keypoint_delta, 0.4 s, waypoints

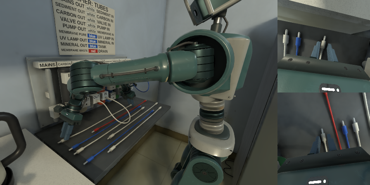R -45 401 972, 25 91 34, 80 0 -60, 24. L -336 401 528, -24 91 -35, -82 0 57, 24. Base. Camera 427, 1 30 95, 100 -4 0

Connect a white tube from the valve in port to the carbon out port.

R500511500500500500500500500 L500511500 B500500500
